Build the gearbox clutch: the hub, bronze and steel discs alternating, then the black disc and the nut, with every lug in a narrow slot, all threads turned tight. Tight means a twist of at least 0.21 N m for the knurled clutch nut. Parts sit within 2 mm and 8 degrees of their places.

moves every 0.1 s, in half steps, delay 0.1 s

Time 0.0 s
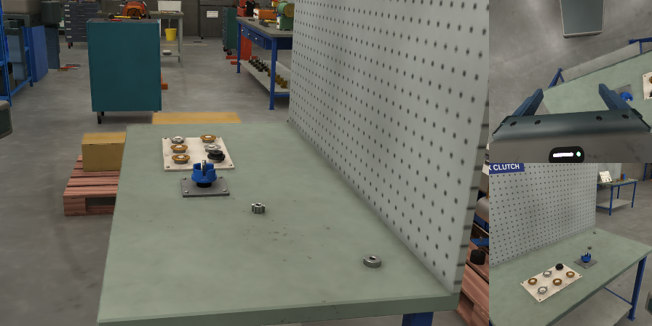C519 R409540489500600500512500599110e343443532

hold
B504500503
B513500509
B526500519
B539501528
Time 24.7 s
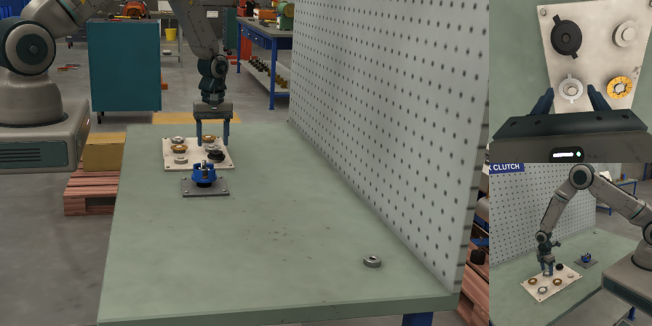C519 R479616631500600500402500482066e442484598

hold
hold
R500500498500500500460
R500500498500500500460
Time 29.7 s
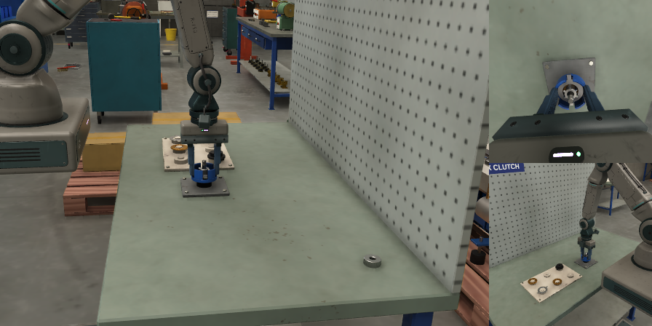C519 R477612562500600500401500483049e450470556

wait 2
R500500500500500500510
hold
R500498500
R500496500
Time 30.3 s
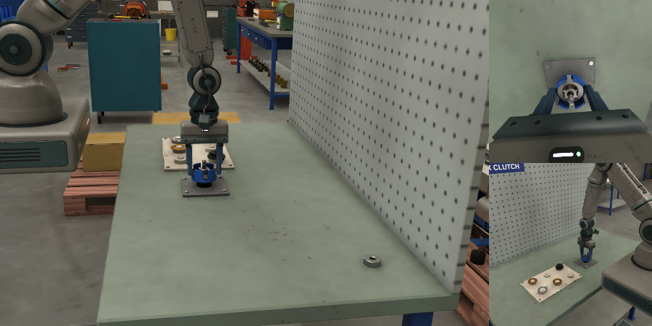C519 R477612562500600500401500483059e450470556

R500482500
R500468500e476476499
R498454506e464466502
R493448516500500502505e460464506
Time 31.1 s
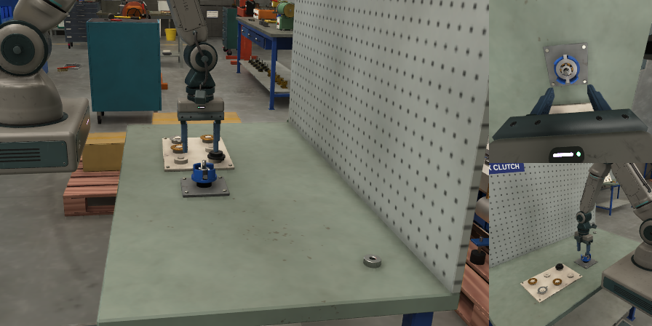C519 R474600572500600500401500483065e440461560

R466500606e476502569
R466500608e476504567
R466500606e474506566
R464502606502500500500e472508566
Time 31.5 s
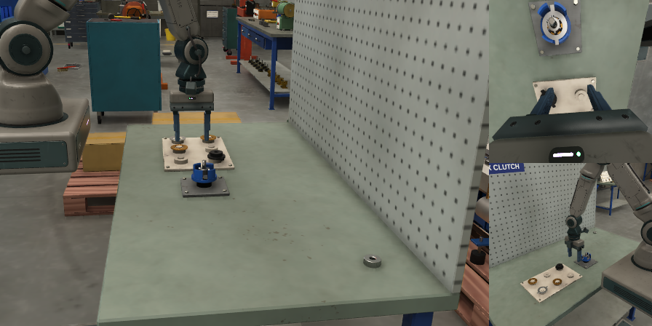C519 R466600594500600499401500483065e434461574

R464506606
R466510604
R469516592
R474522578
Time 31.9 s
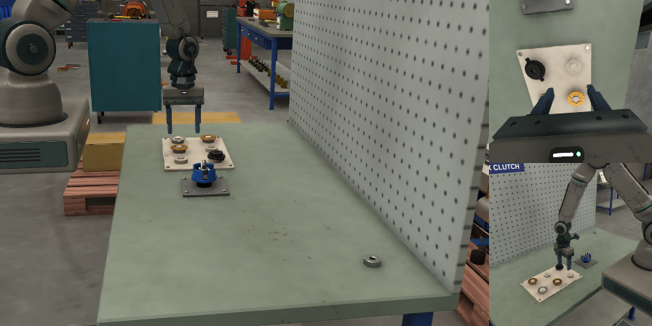C519 R458601616500600500401500483065e428464588

R479530561
R484534545
R491532527
R497524510
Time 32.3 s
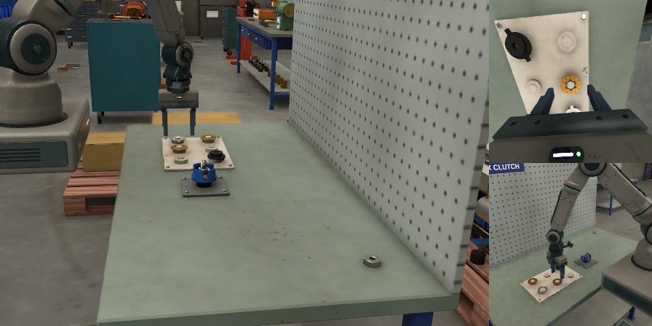C519 R454608627500600500401500483065e426470598

R500512502
hold
hold
R500500500
hold
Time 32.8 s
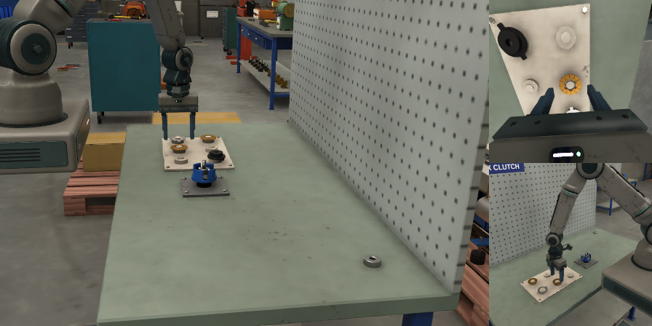C519 R454610628500600500401500483065e427472600

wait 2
R500516498
R500530498
R502534500
R502528500
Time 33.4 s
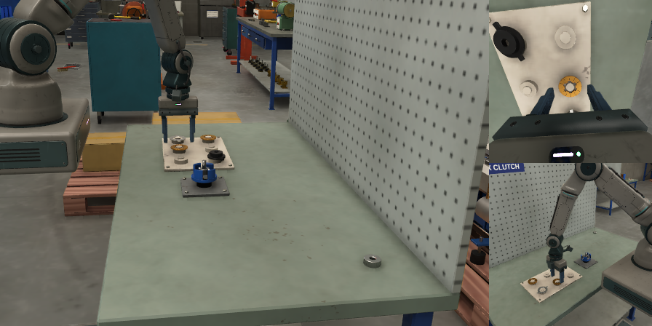C519 R454613628500600500401500483065e429474601

R500516498
hold
hold
R500500500500500500460
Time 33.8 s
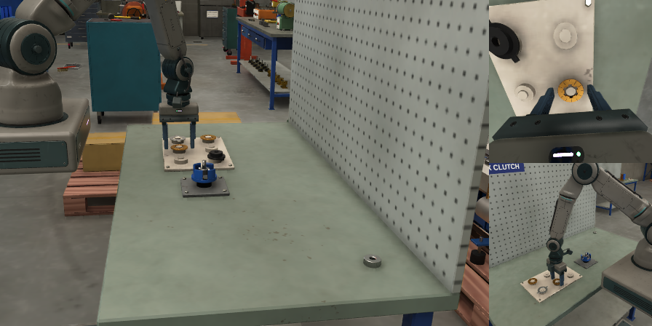C519 R454617628500600500401500483065e431477603

R500500500500500500460
R500500500500500500460
R500500500500500500490
R500490500500500500490
R500474500500500500490
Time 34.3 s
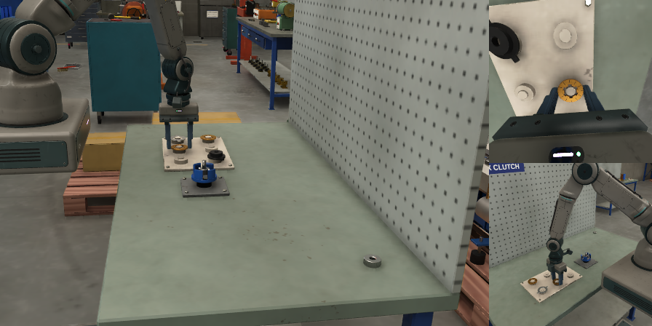C519 R454617628500600500401500483050e431477603

R500454494
R503436488
R509432477
R512444463
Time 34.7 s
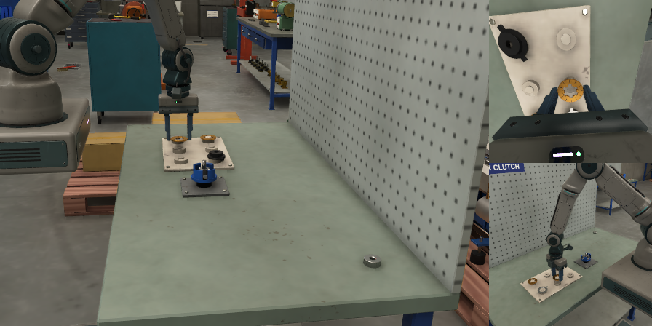C519 R455608627500600500401500483050e427471598

R517464445
R524482429
R529494414
R533498400e523488449
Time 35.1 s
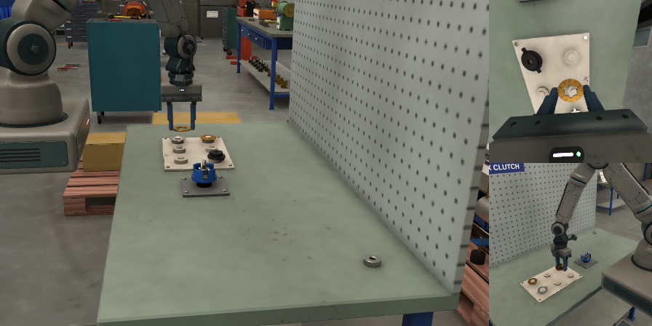C519 R459600614500600500401500483050e429463585

R536500390
R536500388
R536500390
R536500390498500500500
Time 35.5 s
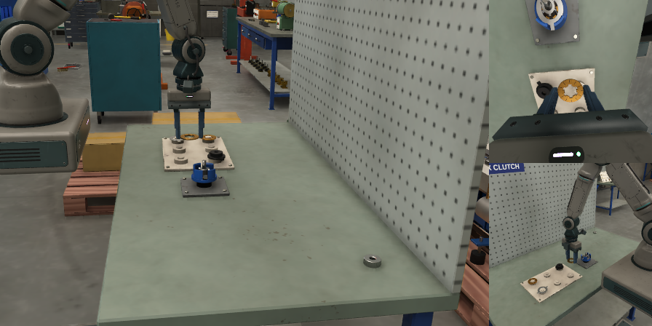C519 R466600595500600501401500483050e433461576

R536500392
R534500394
R529506408
R524520429
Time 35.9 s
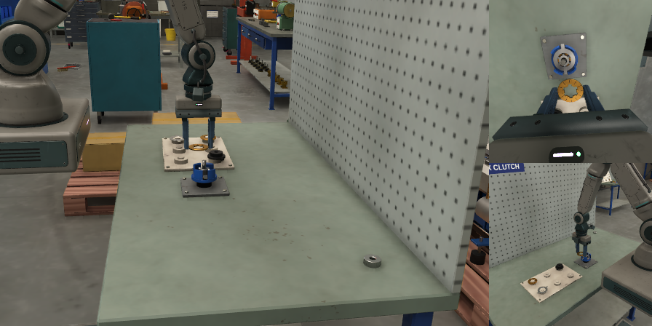C519 R474600572500600500401500483050e439461561

R516528457
R507528482
R500518496
hold
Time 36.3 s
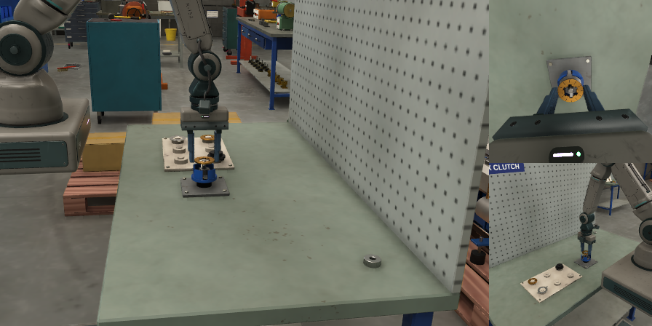C519 R477605562500600500401500483050e444464555

R500502500
R500500500
hold
hold
hold
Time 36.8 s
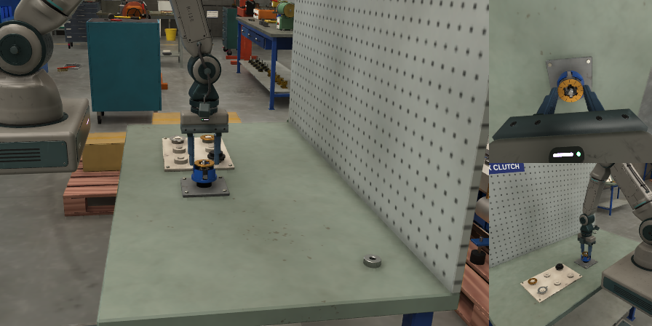C519 R477606562500600500401500483050e445465555

hold
R500502500
R500506500
R500510500
R500512500
R500512500
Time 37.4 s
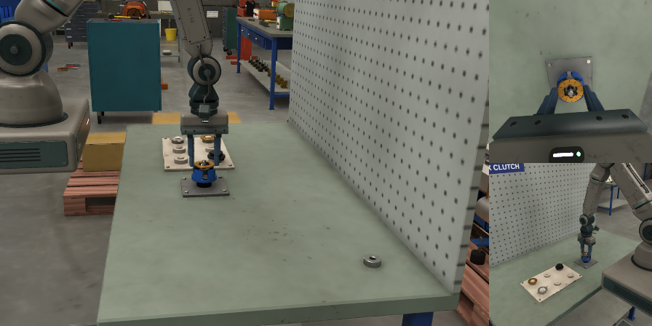C519 R477607562500600500401500483050e446466555

R500512500
R500510500
R500510500
R500510500
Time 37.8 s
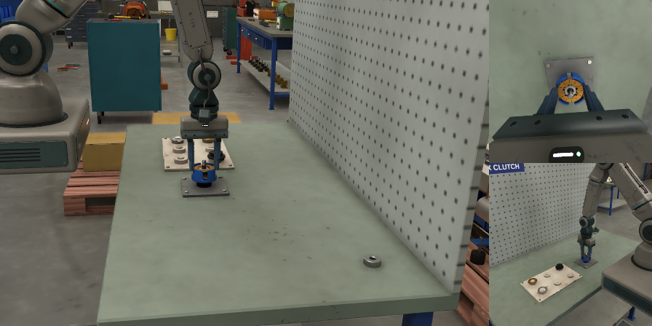C519 R477609562500600500401500483050e448468556

R500512500
R500510500
hold
hold
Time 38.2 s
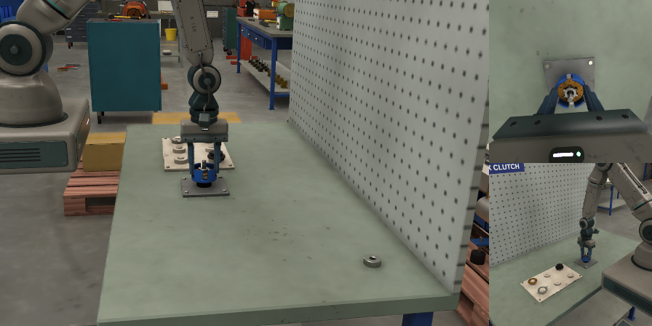C519 R477612562500600500401500483050e449470556

hold
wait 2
R500500500500500500510
hold
hold
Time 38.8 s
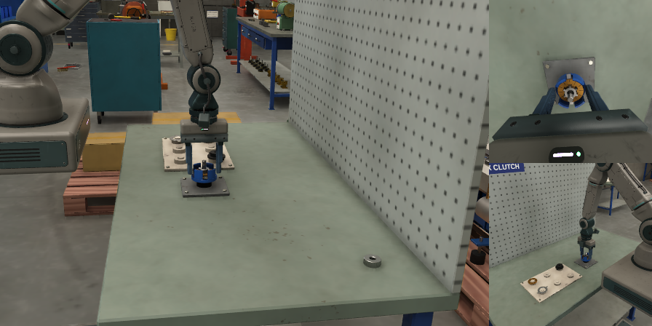C519 R477612562500600500401500483060e449469556

R500496498
R500482498
R498466502
R497454510
